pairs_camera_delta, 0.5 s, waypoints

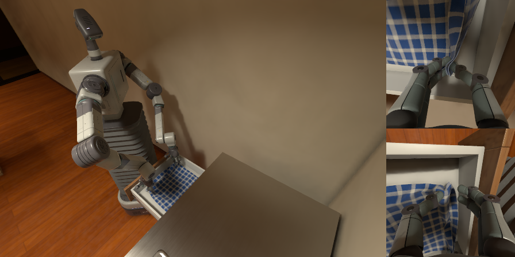R -313 388 1196, -23 61 76, -74 -61 27, 26, tips 0 -22 146, 12 21 146, -12 21 147. L -132 263 1371, 11 84 54, -73 -30 62, 0, tips 0 6 147, 12 -7 148, -12 -6 148. Camera 1747, -6 -77 -63

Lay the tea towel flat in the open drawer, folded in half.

R: position x=-12 y=+29 z=+35 rotation rx=+8.9 ry=+16.9 rz=+19.8 grip=-6 thumb thumb_x=+0 thumb_y=+3 thumb_z=+0 index index_x=+0 index_y=-3 index_z=+0 middle middle_x=+0 middle_y=-4 middle_z=-1 | L: position x=+0 y=+0 z=+0 thumb thumb_x=+0 thumb_y=-14 thumb_z=-7 index index_x=+0 index_y=+11 index_z=-5 middle middle_x=+0 middle_y=+11 middle_z=-5
